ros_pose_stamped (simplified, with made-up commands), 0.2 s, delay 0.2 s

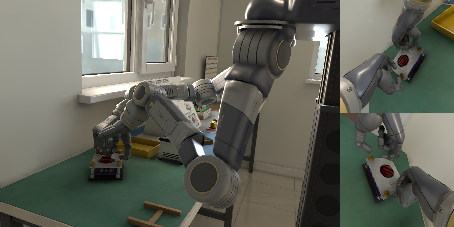R 553 128 37, 3 11 -99, 35 93 11, 0, tips 16 42 103, 20 51 105, 7 45 63, -10 43 56, -22 42 51. L 464 202 66, 0 0 -100, -100 -3 0, 13, tips 18 -27 106, 18 -67 107, 6 -43 74, -10 -40 66, -22 -39 60. Base. Camera 6 882 386, 38 -90 -21, -92 -40 5
right_pose: {position: {x: 0.5529, y: 0.1284, z: 0.0372}, orientation: {x: 0.178, y: 0.982, z: 0.055, w: 0.005}}
right_gripper: {position: 0.0000}
right_thumb: {thumb_x: 0.0159, thumb_y: 0.0417, thumb_z: 0.1031}
right_index: {index_x: 0.0197, index_y: 0.0509, index_z: 0.1053}
right_middle: {middle_x: 0.0067, middle_y: 0.0452, middle_z: 0.0630}
right_ring: {ring_x: -0.0098, ring_y: 0.0432, ring_z: 0.0560}
right_little: {little_x: -0.0219, little_y: 0.0418, little_z: 0.0513}
left_pose: {position: {x: 0.4644, y: 0.2019, z: 0.0658}, orientation: {x: -0.718, y: 0.696, z: 0.000, w: 0.001}}
left_gripper: {position: 0.0132}
left_thumb: {thumb_x: 0.0175, thumb_y: -0.0269, thumb_z: 0.1062}
left_index: {index_x: 0.0177, index_y: -0.0668, index_z: 0.1072}
left_middle: {middle_x: 0.0064, middle_y: -0.0433, middle_z: 0.0741}
left_ring: {ring_x: -0.0099, ring_y: -0.0400, ring_z: 0.0658}
left_little: {little_x: -0.0216, little_y: -0.0387, little_z: 0.0599}
base: {forward: 0.0000, left: 0.0000, turn_left: 0.000}

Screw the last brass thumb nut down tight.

right_pose: {position: {x: 0.5527, y: 0.1238, z: 0.0215}, orientation: {x: 0.178, y: 0.983, z: 0.043, w: 0.004}}
right_thumb: {thumb_x: 0.0182, thumb_y: 0.0456, thumb_z: 0.1032}
right_index: {index_x: 0.0202, index_y: 0.0451, index_z: 0.1040}
right_middle: {middle_x: 0.0065, middle_y: 0.0446, middle_z: 0.0632}
right_ring: {ring_x: -0.0099, ring_y: 0.0433, ring_z: 0.0557}
right_little: {little_x: -0.0215, little_y: 0.0416, little_z: 0.0519}
left_pose: {position: {x: 0.4571, y: 0.1976, z: 0.0573}, orientation: {x: -0.725, y: 0.688, z: 0.005, w: 0.001}}
left_gripper: {position: 0.0135}
left_thumb: {thumb_x: 0.0174, thumb_y: -0.0268, thumb_z: 0.1062}
left_index: {index_x: 0.0177, index_y: -0.0667, index_z: 0.1073}
left_middle: {middle_x: 0.0065, middle_y: -0.0434, middle_z: 0.0742}
left_ring: {ring_x: -0.0100, ring_y: -0.0400, ring_z: 0.0656}
left_little: {little_x: -0.0211, little_y: -0.0392, little_z: 0.0596}
base: {forward: -0.0001, left: 0.0001, turn_left: 0.000}
